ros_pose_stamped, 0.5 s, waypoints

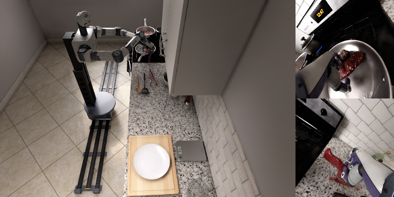R 721 -32 232, 1 0 -100, 100 -9 1, 0, tips 17 43 104, 18 58 109, 6 45 63, -10 43 56, -22 41 51. L 681 265 43, 0 0 -100, -87 -50 0, 35, tips 15 -13 111, 15 -81 112, 6 -44 75, -10 -40 66, -21 -39 60. Base. Camera 664 -1693 1333, 1 67 -75, 100 -1 1
right_pose: {position: {x: 0.7206, y: -0.0316, z: 0.2317}, orientation: {x: 0.737, y: 0.675, z: 0.002, w: 0.003}}
right_gripper: {position: 0.0000}
right_thumb: {thumb_x: 0.0172, thumb_y: 0.0432, thumb_z: 0.1038}
right_index: {index_x: 0.0182, index_y: 0.0578, index_z: 0.1091}
right_middle: {middle_x: 0.0062, middle_y: 0.0452, middle_z: 0.0628}
right_ring: {ring_x: -0.0101, ring_y: 0.0433, ring_z: 0.0558}
right_little: {little_x: -0.0218, little_y: 0.0414, little_z: 0.0508}
left_pose: {position: {x: 0.6808, y: 0.2651, z: 0.0431}, orientation: {x: 0.865, y: -0.502, z: -0.001, w: 0.000}}
left_gripper: {position: 0.0349}
left_thumb: {thumb_x: 0.0145, thumb_y: -0.0126, thumb_z: 0.1109}
left_index: {index_x: 0.0149, index_y: -0.0811, index_z: 0.1118}
left_middle: {middle_x: 0.0061, middle_y: -0.0439, middle_z: 0.0746}
left_ring: {ring_x: -0.0098, ring_y: -0.0403, ring_z: 0.0663}
left_little: {little_x: -0.0213, little_y: -0.0391, little_z: 0.0598}
base: {forward: 0.0000, left: 0.0000, turn_left: 0.000}

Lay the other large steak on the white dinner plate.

right_pose: {position: {x: 0.7204, y: -0.0317, z: 0.2320}, orientation: {x: 0.737, y: 0.675, z: 0.003, w: 0.003}}
right_thumb: {thumb_x: 0.0198, thumb_y: 0.0561, thumb_z: 0.0965}
right_index: {index_x: 0.0222, index_y: 0.0410, index_z: 0.0978}
right_middle: {middle_x: 0.0061, middle_y: 0.0453, middle_z: 0.0628}
right_ring: {ring_x: -0.0102, ring_y: 0.0435, ring_z: 0.0556}
right_little: {little_x: -0.0214, little_y: 0.0415, little_z: 0.0507}
left_pose: {position: {x: 0.6804, y: 0.2647, z: 0.0248}, orientation: {x: 0.865, y: -0.502, z: 0.000, w: 0.000}}
left_thumb: {thumb_x: 0.0145, thumb_y: -0.0124, thumb_z: 0.1109}
left_index: {index_x: 0.0146, index_y: -0.0812, index_z: 0.1117}
left_middle: {middle_x: 0.0067, middle_y: -0.0431, middle_z: 0.0755}
left_ring: {ring_x: -0.0099, ring_y: -0.0411, ring_z: 0.0662}
left_little: {little_x: -0.0215, little_y: -0.0384, little_z: 0.0598}
base: {forward: 0.0000, left: 0.0005, turn_left: 0.000}
